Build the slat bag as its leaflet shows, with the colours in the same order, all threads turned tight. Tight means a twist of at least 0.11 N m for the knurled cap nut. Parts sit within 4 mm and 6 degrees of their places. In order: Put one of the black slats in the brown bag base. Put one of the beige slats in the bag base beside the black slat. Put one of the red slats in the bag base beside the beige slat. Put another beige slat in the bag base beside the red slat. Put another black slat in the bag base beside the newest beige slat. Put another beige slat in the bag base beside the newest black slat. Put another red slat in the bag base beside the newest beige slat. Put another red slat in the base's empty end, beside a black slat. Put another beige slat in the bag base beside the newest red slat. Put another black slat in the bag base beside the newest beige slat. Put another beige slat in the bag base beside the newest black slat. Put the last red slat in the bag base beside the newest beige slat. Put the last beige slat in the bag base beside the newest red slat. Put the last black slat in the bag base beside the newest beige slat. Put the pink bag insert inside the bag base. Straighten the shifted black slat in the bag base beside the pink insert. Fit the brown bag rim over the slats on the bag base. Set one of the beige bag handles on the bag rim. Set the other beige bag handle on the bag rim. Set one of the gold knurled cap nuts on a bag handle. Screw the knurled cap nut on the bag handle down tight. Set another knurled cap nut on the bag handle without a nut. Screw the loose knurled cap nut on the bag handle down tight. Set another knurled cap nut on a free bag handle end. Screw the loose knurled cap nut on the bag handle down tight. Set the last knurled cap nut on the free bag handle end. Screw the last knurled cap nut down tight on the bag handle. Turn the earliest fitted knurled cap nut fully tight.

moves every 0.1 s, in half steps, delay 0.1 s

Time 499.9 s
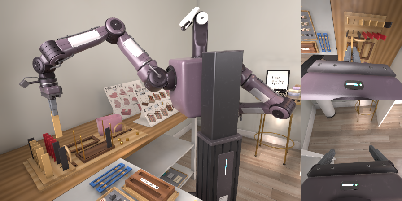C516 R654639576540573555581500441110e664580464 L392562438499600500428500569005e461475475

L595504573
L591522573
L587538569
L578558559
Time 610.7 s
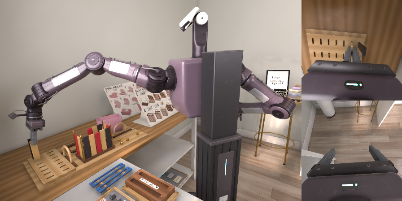C516 R654639576540573555581500441110e663580464 L347606450485597484428500569005e434512471

hold
hold
hold
hold
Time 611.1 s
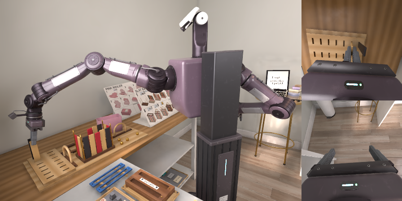C516 R654639576540573555581500441110e663580464 L347606450485597484428500569005e434512471

hold
hold
hold
hold
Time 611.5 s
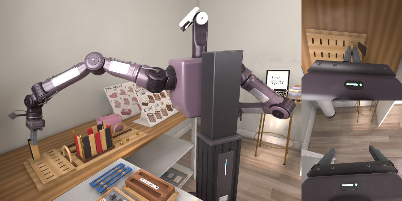C516 R654639576540573555581500441110e663580464 L347606450485597484428500569005e434512471

L502484500
L502468500
L504444500
L510424502
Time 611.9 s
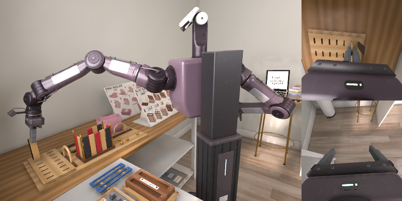C516 R654639576540573555581500441110e663580464 L347601450485598484428500569005e435510471

L522404507
L536392511
L557396518
L577408525
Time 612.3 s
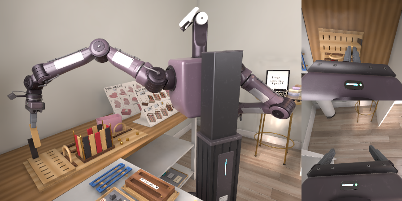C516 R654639576540573555581500441110e663580464 L352580452484597484428499569005e441497474

L593426533
L603446536
L612464540
L616478542
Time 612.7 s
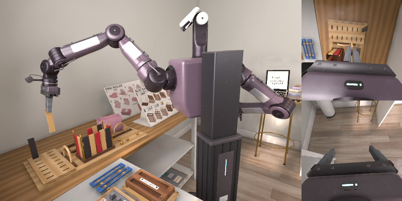C516 R654639576540573555581500441110e664580464 L373566459484597484428499569005e458481485

L616488540e598466548
L611498538e594474541
L591506531
L567518522
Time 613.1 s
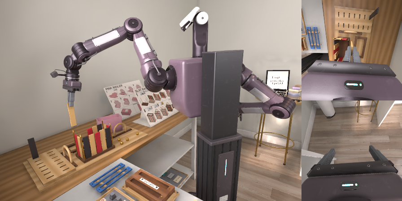C516 R654639576540573555581500441110e664580464 L397564468484597484428499569005e480473496

L536540513
L514562505
L502588500
L500606498
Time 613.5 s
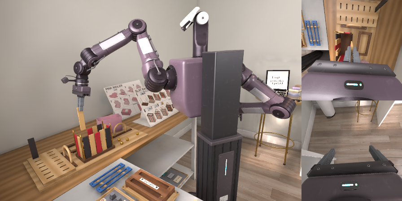C516 R654639576540573555581500441110e664580464 L403574471484597484428500569005e485474501

L500602498
L502586498
L502560498e466524503
L502538498
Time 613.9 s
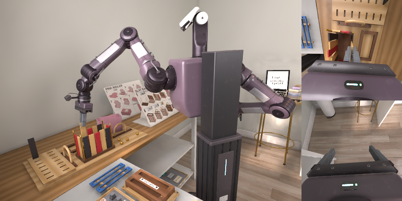C516 R654639576540573555581500441110e664580464 L403595471485598484428500569005e474483505

L502520498
L502508498
hold
hold
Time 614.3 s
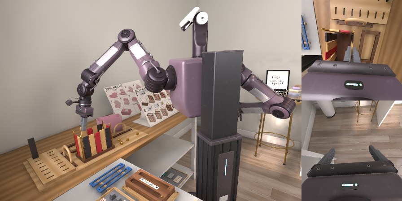C516 R654639576540573555581500441110e664580464 L403599471485597484428500569005e471485505

hold
hold
hold
L500500498
hold
L500500498
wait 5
L502502500500498500500
L502508502
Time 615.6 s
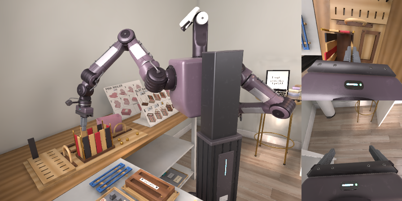C516 R654639576540573555581500441110e664580464 L403599471485597484428500569005e470485505

L502512500
L502512498
L502512498
L502512498
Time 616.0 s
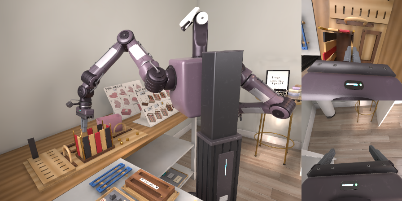C516 R654639576540573555581500441110e664580464 L403602471485597484427500569005e469486505

L502514498
L502512500
hold
hold
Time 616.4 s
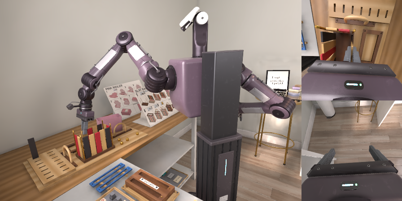C516 R654639576540573555581500441110e664580464 L403605471485597484427500569005e468488506

L500502498500500500510
L500502498500500500507
hold
hold
hold
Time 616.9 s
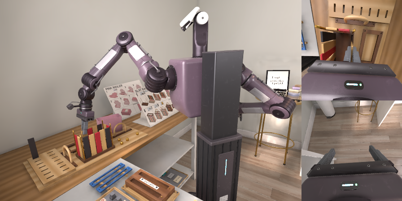C516 R654639576540573555581500441110e664580464 L404605471485597484427500569007e468488506

hold
L502494498
L502482498
L502468498502500500512
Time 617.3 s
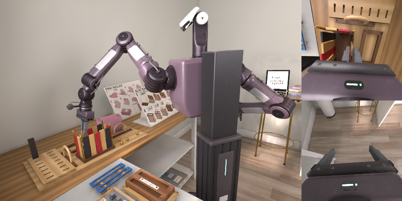C516 R654639576540573555581500441110e664580464 L403604471485597483427500569012e468488506

L500454498
L496448496
L478454493
L456466490
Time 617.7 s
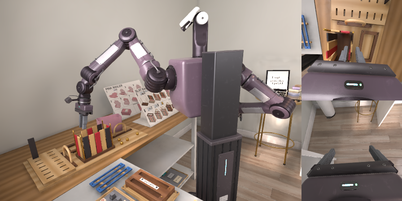C516 R654639576540573555581500441110e664580464 L402595471484598484427499569024e472484505

L427476483
L405484478
L393490472
L389494472
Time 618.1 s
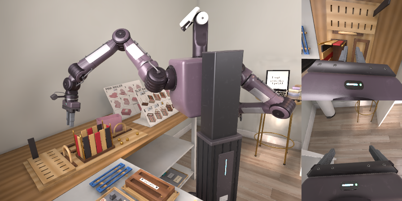C516 R654639576540573555581500441110e664580464 L385590467485598484427500569024e464485499

L391496472
L391500472498502502500
L391504474
L393508476
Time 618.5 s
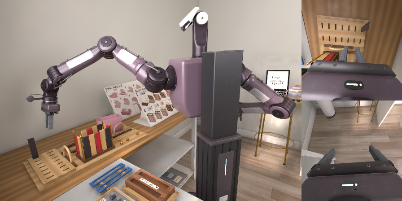C516 R654639576540573555581500441110e663580464 L361590461485597483428501569024e447494487

L405514478
L425518481
L454520488
L476520495
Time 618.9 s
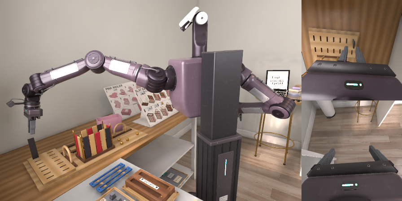C516 R654639575540573555581500441110e663580464 L341594456485597483428501569024e435510471

L492514500
L500506500
hold
hold
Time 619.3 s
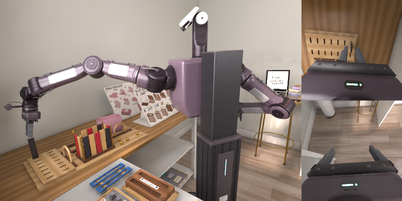C516 R654639576540573555581500441110e663580464 L339597456485597483428500569024e432516468

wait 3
L504498500
hold
L504496500
hold
hold
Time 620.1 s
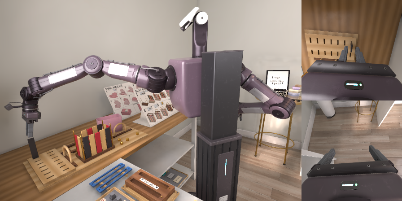C516 R654639576540573555581500441110e663580464 L340597456484597483428500569024e433516468

L504510498
L504520498
L504528498
L504532500
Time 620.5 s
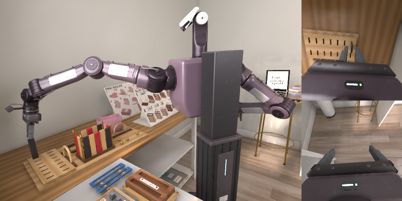C516 R654639576540573555581500441110e663580464 L340600456484597483428500569024e432517468

L502526500
L502516500
L504506498
hold
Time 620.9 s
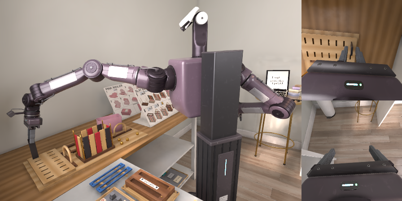C516 R654639576540573555581500441110e663580464 L340606456484597483428500569024e432520469

hold
L502498500500500500476
L502498500
hold
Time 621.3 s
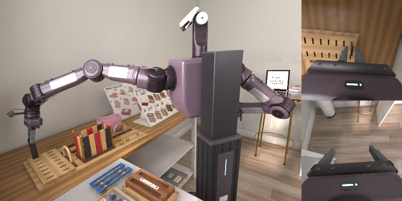C516 R654639576540573555581500441110e663580464 L340606456484597483428500569024e432520469

hold
hold
hold
hold
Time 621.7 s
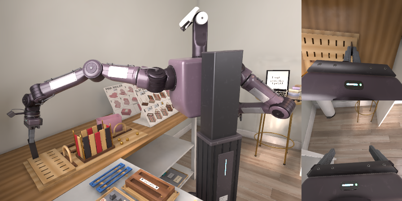C516 R654639576540573555581500441110e663580464 L340606456484597483428500569005e432521469

hold
L502484498
L504468498
L506446500
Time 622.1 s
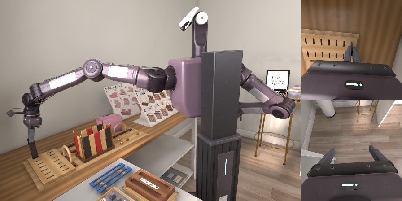C516 R654639576540573555581500441110e663580464 L340604456485597483428500569005e432520469

L510426502
L522404503
L536392505
L558394508
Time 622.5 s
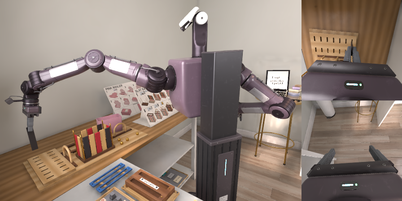C516 R654639576541573555581500441110e663580464 L343587457484597484428500569005e435509470

L578406509
L596424510
L609444514
L617464516
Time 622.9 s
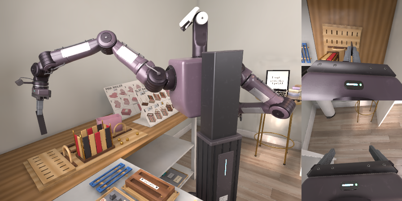C516 R654639576540573555581500441110e663580464 L360568459484597484428499569005e449488480

L621478518
L621490518500498498500
L615498516
L593508513
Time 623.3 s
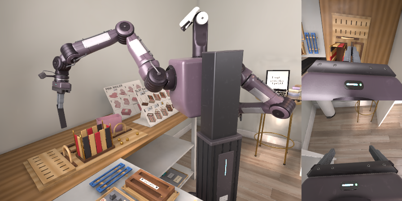C516 R654639576540573555581500441110e664580464 L386564463484597484427499569005e469477493

L566518510
L538540505
L514564499
L504590498e464526511
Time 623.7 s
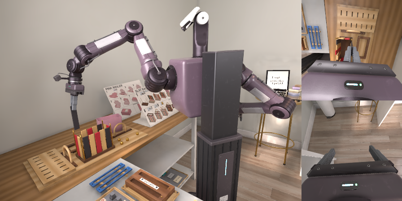C516 R654639576540573555581500441110e664580464 L398568465484597484427500569005e480476500

L500604498
L500600498
L502586498
L502560500
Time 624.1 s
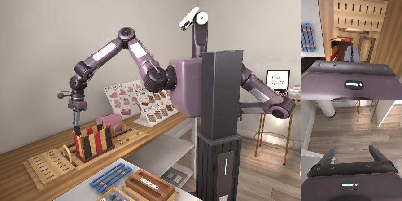C516 R654639576540573555581500441110e664580464 L398589465485597483427501569005e470483503

L502536500
L502518498
L502508498
hold
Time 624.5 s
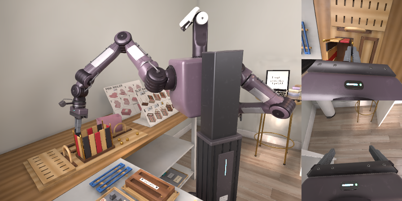C516 R654639576540573555581500441110e664580464 L398599465485597483427500569005e466488504

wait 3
L502500498
hold
L500500498
hold
hold
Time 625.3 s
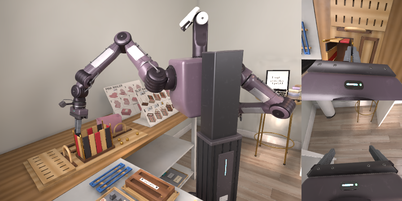C516 R654639576540573555581500441110e664580464 L398599465485597483427500569005e465488504

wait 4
L502504500
L502508500
L502510498
L502512498
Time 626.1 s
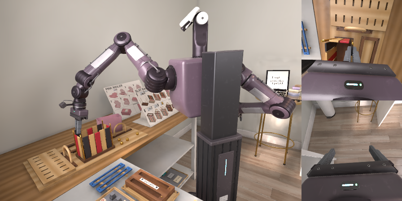C516 R654639576540573555581500441110e664580464 L398601465485597483427500569005e465489504

L500512500
L500512500
L500518500502502500500
L500524498
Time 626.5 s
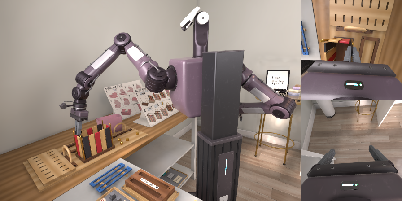C516 R655639576540573555581500441110e664580464 L398602465484597483427500569005e464490504

hold
hold
hold
hold
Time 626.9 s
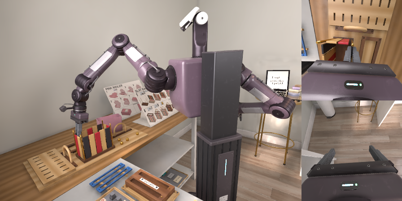C516 R654639576540573555581500441110e664580464 L398605465485598484428500569005e462491504

L502500498500500500510
L502500500500500500507
hold
hold
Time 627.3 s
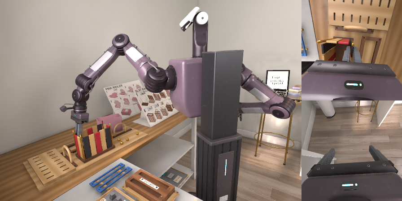C516 R654639576540573555581500441110e664580464 L398605465484597484428500569015e463491504

L500496498
L500482498
L502468498
L504458502
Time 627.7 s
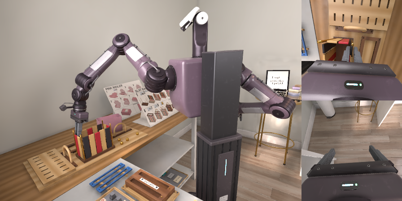C516 R654639576540573555581500441110e664580464 L398603465484597484428500569012e463490504

L506458508500500500518
L511470528500502498500
L520482551502504498500
L531492579506510496500e540482511
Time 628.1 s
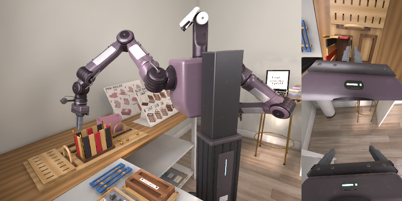C516 R654639576540573555581500441110e664580464 L400596470485598484429500570012e469486505

L540498597508514492500
L542500605508514492500
L542500611508514492500
L544502612508516490500
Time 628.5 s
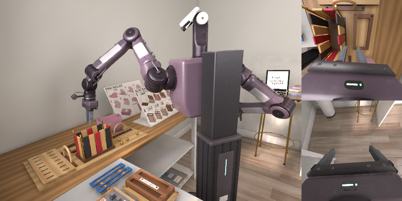C516 R654639576540573555581500441110e664580464 L408595491489599491436500577030e478483508

L544504610508516490500
L544504610508516490500
L544506606508516490500
L538510597508514492500
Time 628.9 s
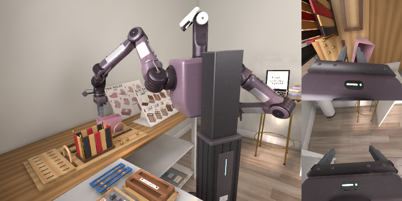C516 R654639576540573555581500441110e664580464 L416596513495600496444500583030e484483511

L531512579506510494500
L522516553504506496500
L513516530502504498500e501520518
L506514512e501520518
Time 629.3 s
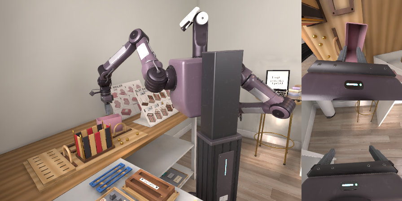C516 R654639576540573555581500441110e664580464 L424600531500600500451500587030e485485513

L502508502e498512510
L500502498
hold
hold
L500500498
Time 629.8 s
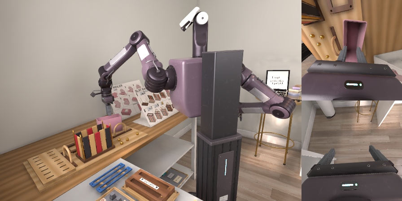C516 R654639576540573555581500441110e664580464 L424601533500600500452500588030e486487515

hold
L498502498
hold
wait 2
L498510498e496516510
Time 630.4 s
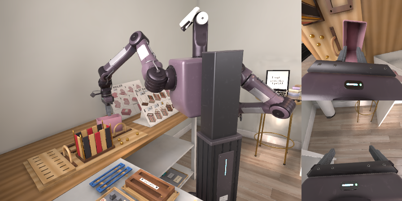C516 R654639576540573555581500441110e664580464 L424602533500600500452500588030e485487515

L496524500e495530522
L496538502e489534522
L498542500e485530517
L500536498e491528514
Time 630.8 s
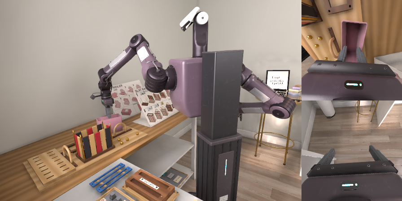C516 R654639576540573555581500441110e664580464 L423607533500600500452500588030e484492519

L500522498502500500517e497524514
hold
L500502498500500500500
hold
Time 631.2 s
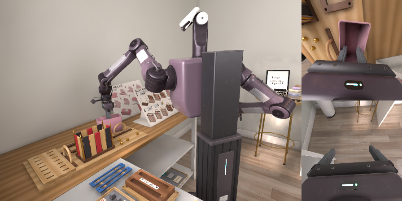C516 R654639576540573555581500441110e664580464 L423612533500600500452500588030e483496521

hold
hold
hold
hold
